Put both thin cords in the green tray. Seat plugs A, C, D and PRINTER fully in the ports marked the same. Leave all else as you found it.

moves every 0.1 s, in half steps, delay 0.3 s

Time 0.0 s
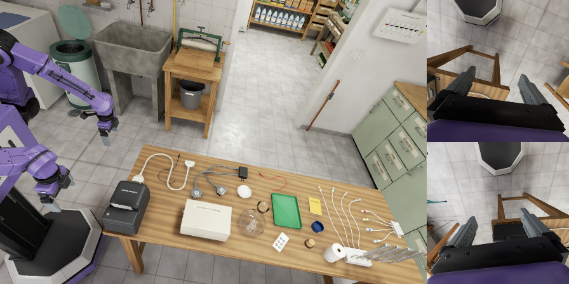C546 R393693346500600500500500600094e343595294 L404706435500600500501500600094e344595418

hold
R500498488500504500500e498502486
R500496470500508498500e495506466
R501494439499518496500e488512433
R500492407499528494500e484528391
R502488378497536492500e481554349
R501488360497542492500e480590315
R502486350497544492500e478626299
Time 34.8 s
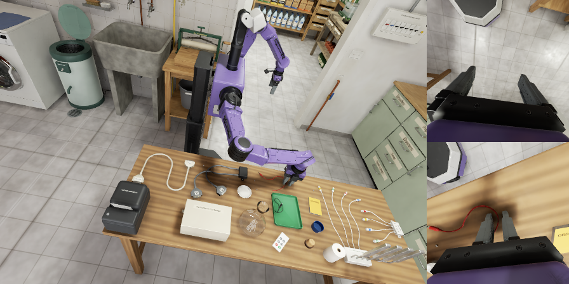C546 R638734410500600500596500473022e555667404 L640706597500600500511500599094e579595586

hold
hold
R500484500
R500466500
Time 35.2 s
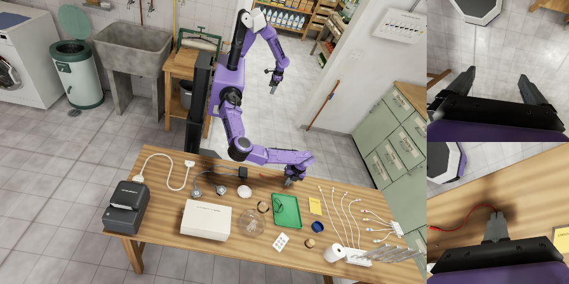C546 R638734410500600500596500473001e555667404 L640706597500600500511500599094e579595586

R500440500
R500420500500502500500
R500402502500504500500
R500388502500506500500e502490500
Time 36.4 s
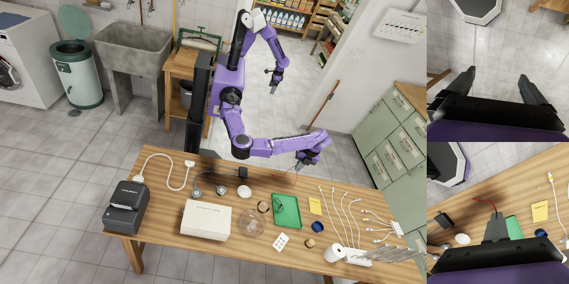C546 R638698410500600500594500466001e556663404 L640706597500600500511500599094e579595586

R478444435500512500500e488466502
R470458405500512500500
R462474382500512500500
R460486370500512500500
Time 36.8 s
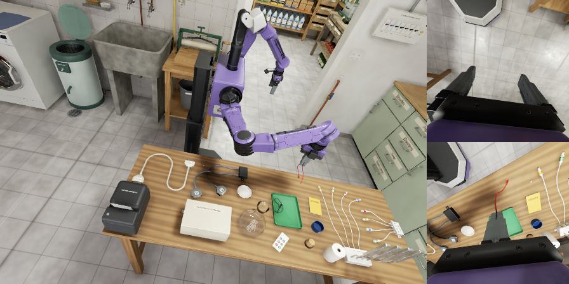C546 R637685407500600500592500462001e558657405 L640706597500600500511500599094e579595586

R458492367500512500500
R458496369500512500500
R459496373498510500500
R463498386498510500500
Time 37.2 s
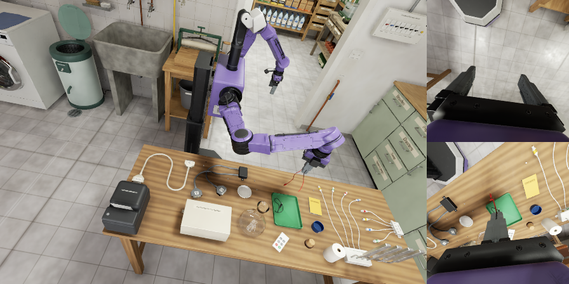C546 R632681390500600500590500456001e555655404 L640706597500600500511500599094e579595586

R470498405498508500500
R480498432
R488498459
hold
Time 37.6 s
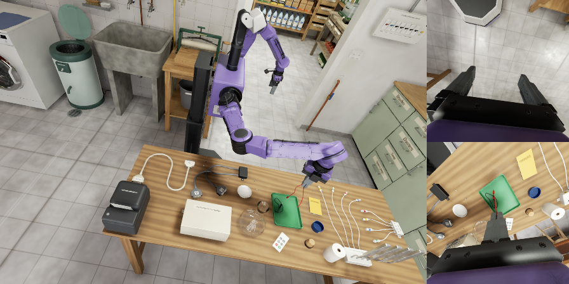C546 R626680372500600501587500451001e554655404 L640706597500600500511500599094e579595586

hold
hold
hold
hold
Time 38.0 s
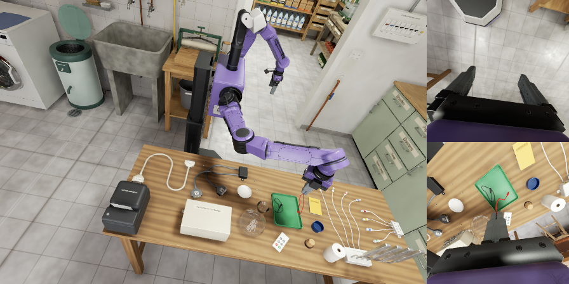C546 R624680365500600500586500449001e556654405 L640706597500600500511500599094e579595586

hold
hold
hold
hold
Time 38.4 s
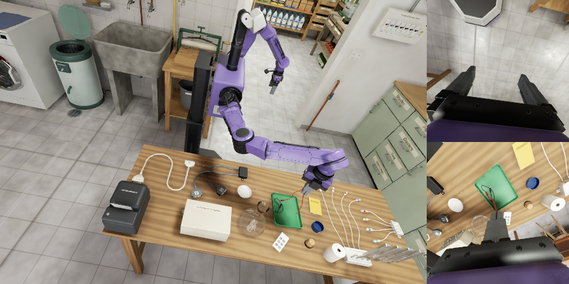C546 R624680365500600500586500449001e556654405 L640706597500600500511500599094e579595586

hold
hold
hold
hold
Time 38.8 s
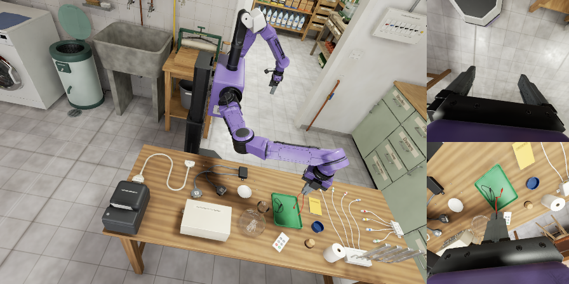C546 R624680365500600500586500449001e556654405 L640706597500600500511500599094e579595586

hold
hold
hold
hold
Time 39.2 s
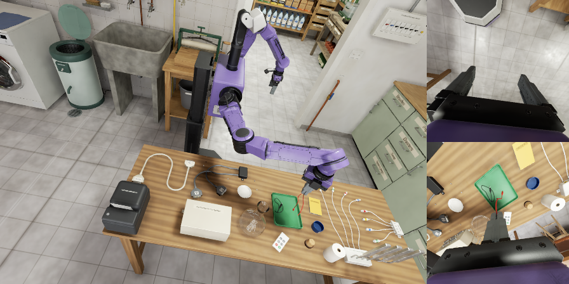C546 R624680365500600500586500449001e556654405 L640706597500600500511500599094e579595586

hold
hold
hold
hold
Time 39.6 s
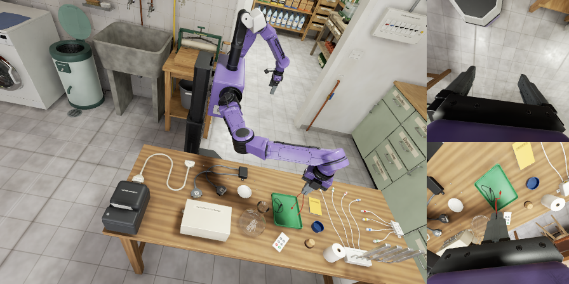C546 R624680365500600500586500449001e556654405 L640706597500600500511500599094e579595586

hold
hold
hold
hold
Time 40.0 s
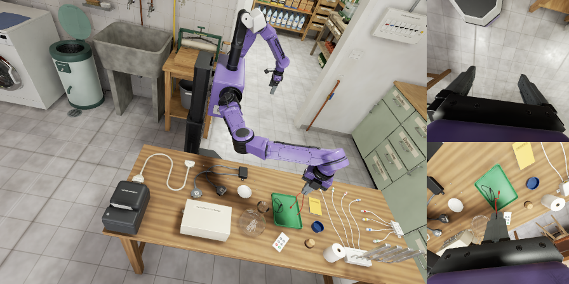C546 R624680365500600500586500449001e556654405 L640706597500600500511500599094e579595586

hold
hold
hold
hold
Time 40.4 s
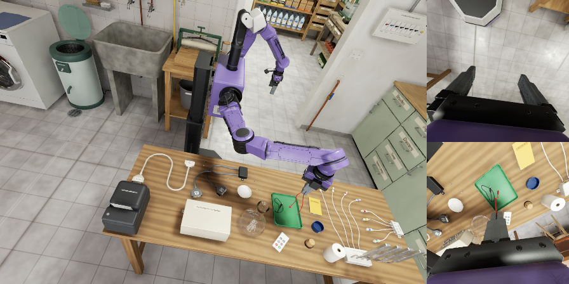C546 R624680365500600500586500449001e556654405 L640706597500600500511500599094e579595586

hold
hold
hold
R500504498500484500500
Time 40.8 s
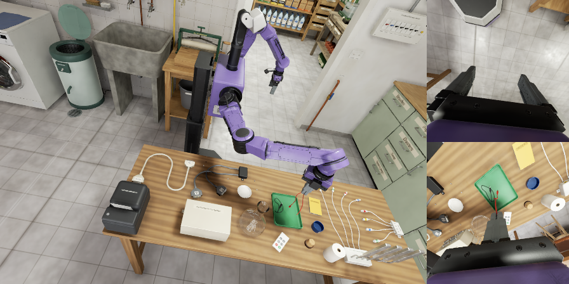C546 R624680365500600500586500449001e556654405 L640706597500600500511500599094e579595586

R497512496500468500500
R497528494500450500500
R497546494500446500500
R500568500500456500500
R503588506
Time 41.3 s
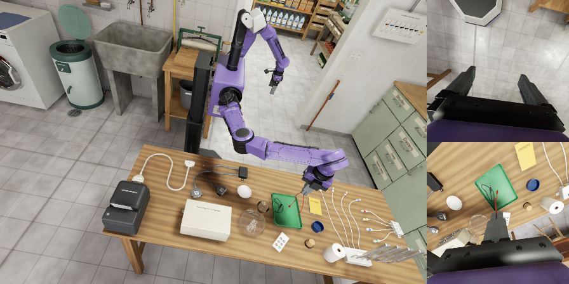C546 R623681365500600500590500457001e556654405 L640706597500600500511500599094e579595586

R511602517
R518610528
R524612537
R529612542
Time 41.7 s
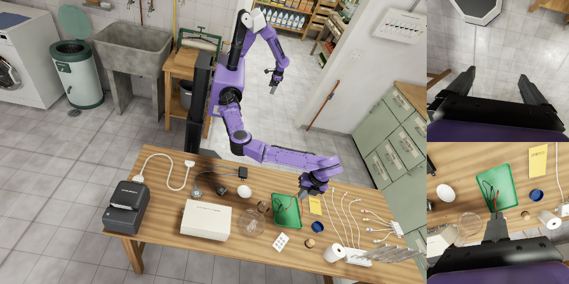C546 R624691364500600500597500477001e553657404 L640706597500600500511500599094e579595586

R529610542
R526608539
R519600530
R513592520
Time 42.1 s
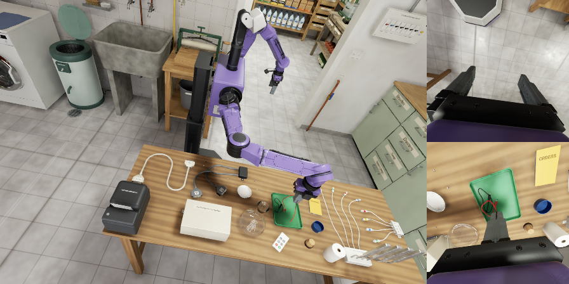C546 R627708370499600500598500478001e551661404 L640706597500600500511500599094e579595586

R508578513
R503564508
R501548504
R500532502
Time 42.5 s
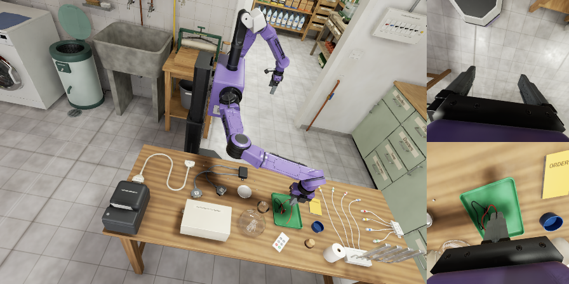C546 R630723374499600500598501478001e552662404 L640706597500600500511500599094e579595586

R500518500
hold
R500504500
hold
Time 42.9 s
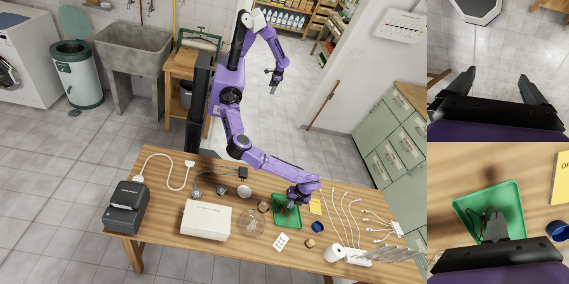C546 R630730375500600500598500478001e553663404 L640706597500600500511500599094e579595586

hold
hold
hold
hold
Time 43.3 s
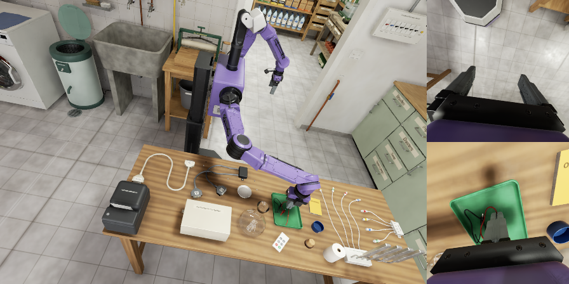C546 R630731375500600500598500478001e553663404 L640706597500600500511500599094e579595586

hold
hold
R500500500500500500517
hold
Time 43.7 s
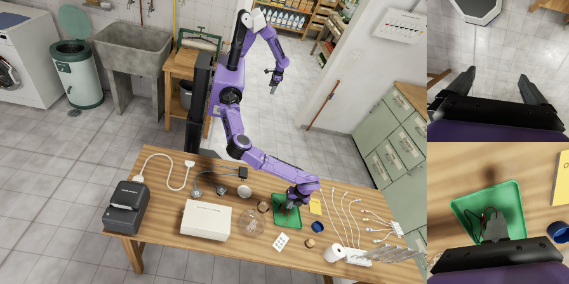C546 R630731375500600500598500478001e553663404 L640706597500600500511500599094e579595586

hold
hold
R500496500
R500482500
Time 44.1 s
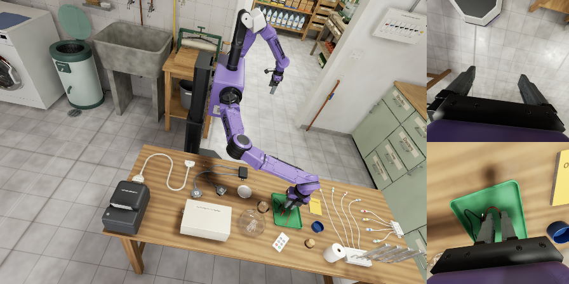C546 R630731375500600500598500478018e553663404 L640706597500600500511500599094e579595586

R500464500
R500442502
R501428506500494500540
R509424519500478500540
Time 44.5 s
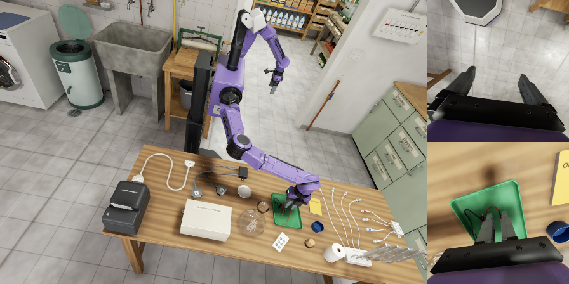C546 R630730374500600500598500478018e553663404 L640706597500600500511500599094e579595586

R516428536500460500540
R525438557500438502530
R531450572500424502500
R536456581500414502500
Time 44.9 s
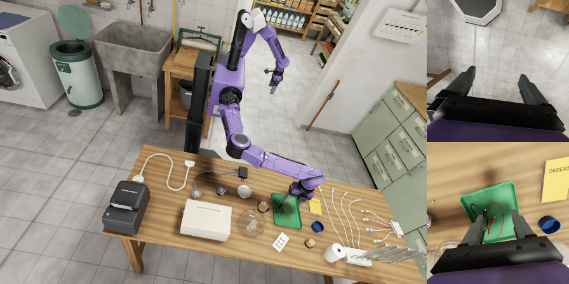C546 R631720376500600500599500483058e552662404 L640706597500600500511500599094e579595586

R539460585500410500500
R539462585500408500500
R537462585502408500500
R537462585502408500500
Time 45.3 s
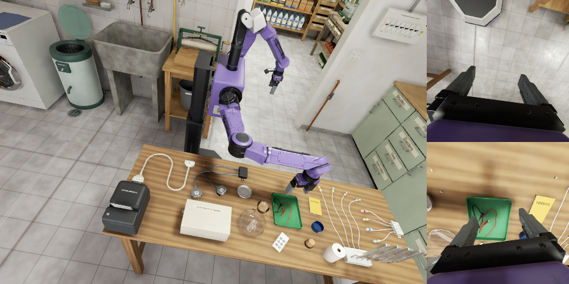C546 R636712386500600500598500521089e553661404 L640706597500600500511500599094e579595586

R537462585502410502500
R536464581500412502500
R534466576500420500500e536484509
R528472563500434500500e529492508
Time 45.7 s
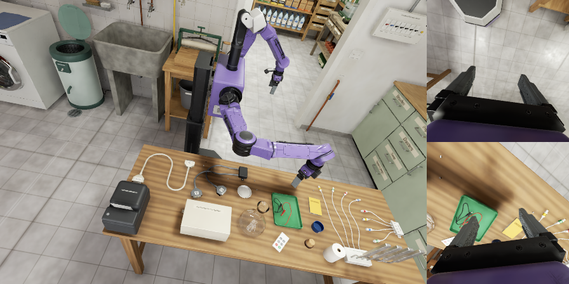C546 R641706399500600500577500564089e557658404 L640706597500600500511500599094e579595586

R519478548500450500500
R512488528500468500500
hold
hold
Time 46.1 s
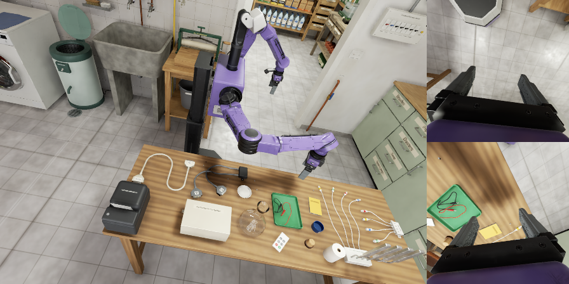C546 R646702410500600500546500589089e562655406 L640706597500600500511500599094e579595586

hold
hold
hold
hold
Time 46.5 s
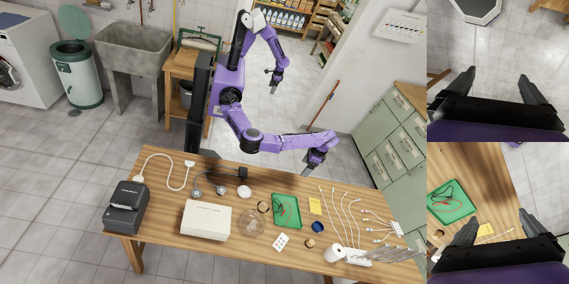C546 R647700412500600500536500593089e564655406 L640706597500600500511500599094e579595586

hold
hold
hold
hold
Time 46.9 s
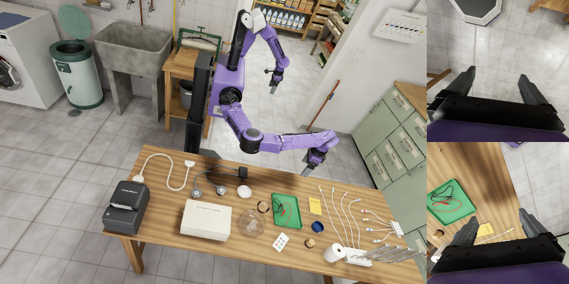C546 R647700412500600500536500593089e564655406 L640706597500600500511500599094e579595586

hold
B500500499
B499500493
B498500482
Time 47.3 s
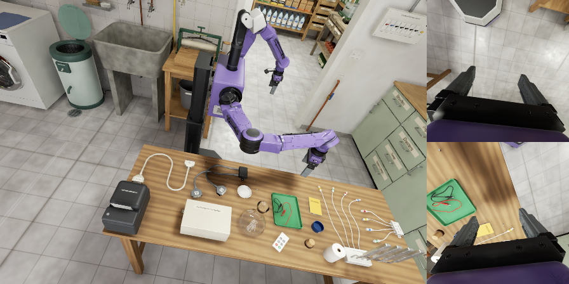C546 R647700412500600500536500593089e564655406 L640706597500600500511500599094e579595586

B497500470
R496500499 B496500460
R495500497 L499498496 B495500451
B494500441
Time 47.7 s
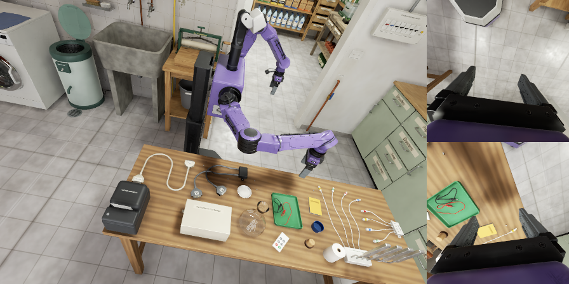C546 R643700409500600500539501592089e562655406 L642706594500600500514500599094e579595585

B494500433
L500500498 B493501426
R498500498 B492501421
B491501417
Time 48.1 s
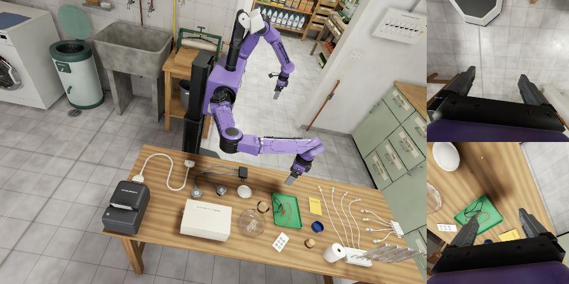C546 R621700395500600500552500586089e542655404 L646706578500600500528500596094e583595579

R496498501 B492501415
B492501413
B491501413
B491501414
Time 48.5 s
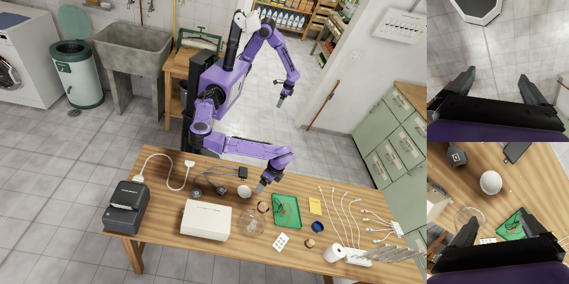C546 R584701381500600500569500572089e510655406 L649706554500600500548500588094e588595569

B492501417
B492501422
B493501428
B493501435
